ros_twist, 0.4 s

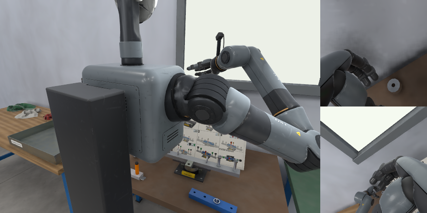R 420 -21 558, -5 96 -26, 96 -3 -28, 60, tips 17 9 124, 27 85 125, 6 85 125, -13 40 67. L 702 397 63, 0 2 -100, -97 -25 -1, 47, tips 17 -15 123, 26 -79 125, 6 -78 125, -13 -40 67. Base. Camera -317 -371 648, 76 57 -31, 59 -81 -1

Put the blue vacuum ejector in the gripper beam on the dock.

right_twist: {linear: {x: -0.014, y: 0.036, z: -0.033}, angular: {x: 0.97, y: 1.22, z: -0.15}}
right_gripper: {position: 0.060}
right_thumb: {thumb_x: 0.000, thumb_y: 0.000, thumb_z: 0.000}
right_index: {index_x: 0.000, index_y: 0.000, index_z: 0.000}
right_middle: {middle_x: 0.000, middle_y: 0.000, middle_z: 0.000}
right_ring: {ring_x: 0.000, ring_y: 0.000, ring_z: 0.000}
left_twist: {linear: {x: 0.000, y: 0.000, z: 0.000}, angular: {x: 0.00, y: 0.00, z: 0.00}}
left_gripper: {position: 0.048}
left_thumb: {thumb_x: 0.000, thumb_y: 0.000, thumb_z: 0.000}
left_index: {index_x: 0.000, index_y: 0.000, index_z: 0.000}
left_middle: {middle_x: 0.000, middle_y: 0.000, middle_z: 0.000}
left_ring: {ring_x: 0.000, ring_y: 0.000, ring_z: 0.000}
cmd_vel: {linear: {x: 0.000, y: 0.000}, angular: {z: 0.000}}
